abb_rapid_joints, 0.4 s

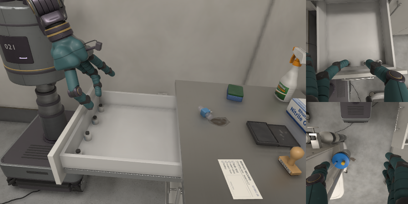R joints -23 46 -5 86 -18 57 -59, 725 23 381, 0 0 -100, 0 100 0, 202, tips 0 -119 232, 37 116 235, 0 116 235, -37 116 235. L joints -22 51 -54 130 22 0 139, 473 482 180, 3 36 -93, 100 -7 1, 63, tips 0 47 232, 37 -162 209, 0 -44 235, -37 -162 209. Torso joints 235. Camera 1149 729 614, -84 -2 -55, -6 100 6
T_ROB_R: MoveAbsJ [-23.2,46.1,-5.2,85.5,-18.4,56.7,-59.4], vmax, fine, tool0;
T_ROB_R: g_MoveTo 201.7;
T_ROB_R: Set_thumb [0.0,-119.0,232.1];
T_ROB_R: Set_index [36.8,116.3,234.7];
T_ROB_R: Set_middle [0.0,116.3,234.7];
T_ROB_R: Set_ring [-36.8,116.3,234.7];
T_ROB_L: MoveAbsJ [-22.0,50.6,-54.2,130.3,22.1,-0.4,139.5], vmax, fine, tool0;
T_ROB_L: g_MoveTo 63.1;
T_ROB_L: Set_thumb [0.0,47.2,232.2];
T_ROB_L: Set_index [36.8,-162.0,208.8];
T_ROB_L: Set_middle [0.0,-44.2,235.0];
T_ROB_L: Set_ring [-36.8,-161.7,209.0];
Set_torso [234.8];

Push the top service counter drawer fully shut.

T_ROB_R: MoveAbsJ [-23.2,46.1,-5.2,85.6,-18.4,56.6,-59.4], vmax, fine, tool0;
T_ROB_L: MoveAbsJ [-28.9,52.7,-50.9,132.0,29.7,3.5,144.0], vmax, fine, tool0;
T_ROB_L: g_MoveTo 63.2;
T_ROB_L: Set_thumb [0.0,47.3,232.2];
T_ROB_L: Set_index [36.9,-164.8,206.0];
T_ROB_L: Set_middle [0.0,-44.3,234.9];
T_ROB_L: Set_ring [-36.9,-164.8,205.9];
